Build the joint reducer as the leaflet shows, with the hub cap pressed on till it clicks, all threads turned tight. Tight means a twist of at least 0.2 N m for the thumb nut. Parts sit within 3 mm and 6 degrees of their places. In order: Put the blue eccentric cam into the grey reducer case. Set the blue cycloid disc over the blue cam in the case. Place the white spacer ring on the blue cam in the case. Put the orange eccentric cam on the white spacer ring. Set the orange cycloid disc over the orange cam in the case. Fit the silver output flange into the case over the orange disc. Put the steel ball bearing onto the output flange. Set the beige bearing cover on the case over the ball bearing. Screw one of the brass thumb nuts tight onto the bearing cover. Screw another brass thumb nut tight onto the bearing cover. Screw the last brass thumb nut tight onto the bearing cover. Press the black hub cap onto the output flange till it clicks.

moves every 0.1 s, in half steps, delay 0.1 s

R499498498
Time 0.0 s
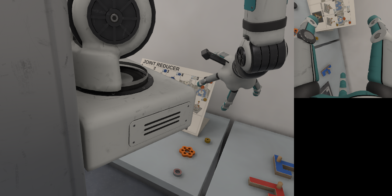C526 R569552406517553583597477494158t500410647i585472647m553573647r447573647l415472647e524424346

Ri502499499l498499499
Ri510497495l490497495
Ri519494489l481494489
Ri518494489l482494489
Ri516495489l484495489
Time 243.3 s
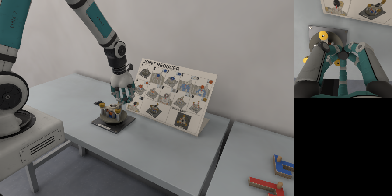C526 R475606473507599509527507404022t500482646i518494646m512516645r488516646l483494645e428476405

R445512509479486515500
R469518503491492508500
R487512497
R497502497
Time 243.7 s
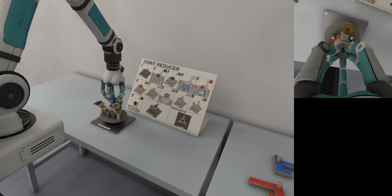C526 R466609474500600499534499406022t500482646i518494646m512516645r488516646l483494645e428478410

hold
Rr514482486l518508489
hold
hold
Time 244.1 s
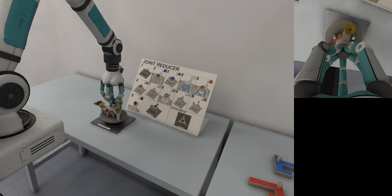C526 R466609474499600499534500406022t500482646i518494646m512516645r489516646l482495645e428478410

hold
R502500496
hold
hold
hold
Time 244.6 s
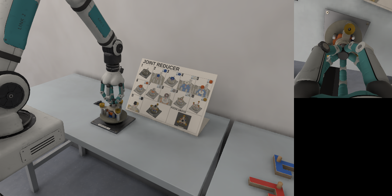C526 R467609474499600499534500406022t500482646i518494646m512516645r489516646l482495645e428478410

R502498499
R502502499502500499500
R502504499
R500506497
R500508497
R500510497
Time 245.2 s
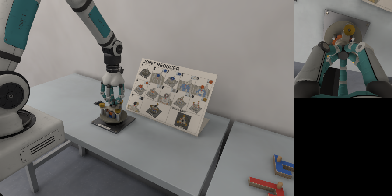C526 R467611474500600500534500406022t500482646i518494646m512516645r489516646l482495645e429478411

R502508499
R502508499
R500508497
R500510497
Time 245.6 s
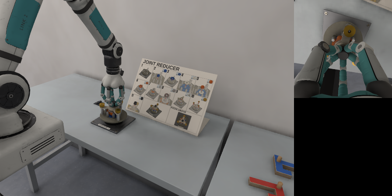C526 R467613474500600500534500406022t500482646i518494646m512516645r489516645l482495645e429479412

R500512497
hold
Rt500515491i479507486l518507489
hold
hold
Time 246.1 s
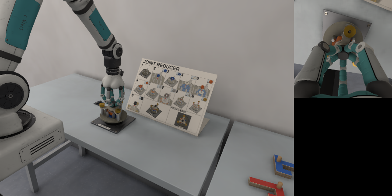C526 R467613474500600500534500406022t500482645i518494645m512516645r489516645l483495645e430479412

R502498499i478508486r514481485
hold
hold
hold
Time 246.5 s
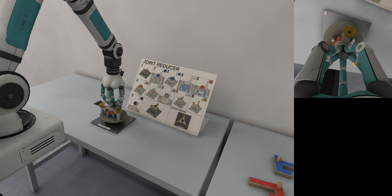C526 R467613474500600500534500406022t500482645i518494645m512516645r489516645l482495645e429479412

R500498497
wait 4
Rt500508496i488504494m493491495r508489494l510503495
Rt500501500i499500500m500499500r500499500l501500500
Rt500499500i501500500m500501500r500501500l499500500
Rr500500499
Rt500499499i500500499m500500499r500500499l499500499
Ri501500499m501500499r500500499
Rt500496500i503499500m502503500r498503500l497499500
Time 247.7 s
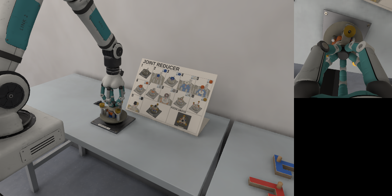C526 R467613474500600500534500406027t500480645i520494646m513518645r487518646l480494645e429479412

Rt500496500i504499500m502503500r498503500l496499500
Rt500498500i503499500l497499500
Rt500498500i502499500l498499500
Rt500498501i502499501m500501501r499501501l498499501
Rt500497501m500501501
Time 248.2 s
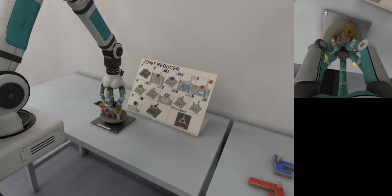C526 R467613474500600500534500406034t500476646i524492646m515521645r485521646l477493645e429479412

R500488497
R500470497
R499450496510500494500t500496500i504499500m503503500r498503500l496499501
R496434493526500484500t500493500i507498500m505505500r496506500l493498501
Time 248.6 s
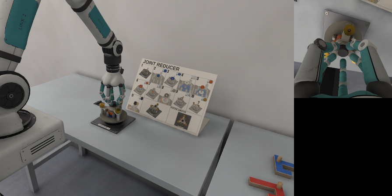C526 R467605474504600506534504406040t500472646i526492646m516523646r484522647l474492646e427476407

R494426487539500478500t500490500i510497500m506508501r494508500l490497501
R492428481545500473500t500489500i511496500m507509500r493509500l489496500
R482430466536500478500t500489500i512496500m507510500r493510500l488496500
R465432443519500489500t500489500i512496500m507510500r493510500l488496500
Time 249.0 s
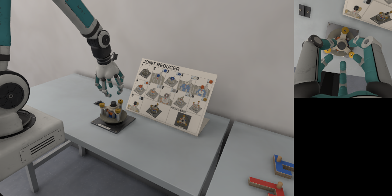C526 R465591470519593531536523410062t500460647i537488646m523531646r477531647l463488647e412468383

R462448436507500496500t500489500i512496500m507510500r493510500l488496500
R469476445t500490500i510497500m506509500r493509500l490497500
R482496466
R493500485
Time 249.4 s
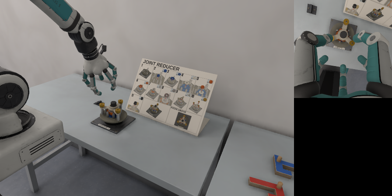C526 R458585459521591535536526410089t500448647i549484647m530542646r469542647l451484647e402469367

Rr499501500
hold
hold
hold
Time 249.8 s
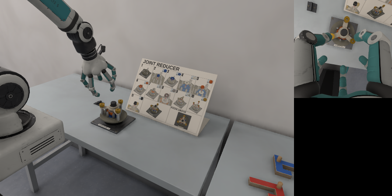C526 R458585459521592534536525410090t500447647i550484646m531543646r469543647l450484647e402469366

hold
hold
hold
hold
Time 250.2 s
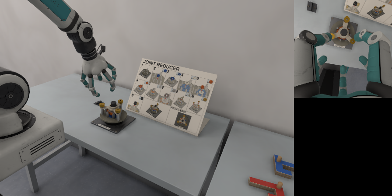C526 R458585459521592534536525410090t500447647i550484646m531543646r469543647l450484647e402469366

hold
hold
